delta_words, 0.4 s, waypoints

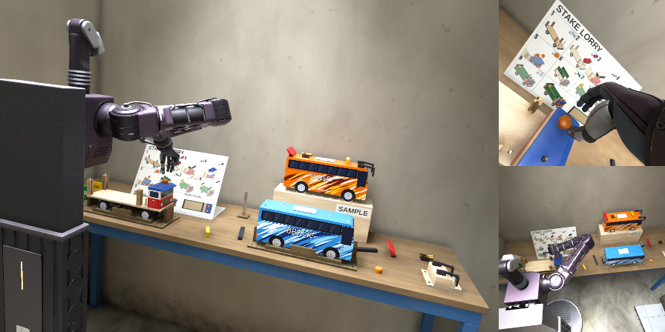R -308 366 1487, 0 100 0, 30 0 95, 35, tips 12 16 104, 20 64 105, 5 63 105, -8 34 55, -18 32 50. Base. Camera 1358, 2 20 98, 99 -11 0

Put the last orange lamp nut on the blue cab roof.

R right 101 up 16 away 14 ccw 22 open 8t500496500i500504500m500504500r500500500l501500499 B500500500
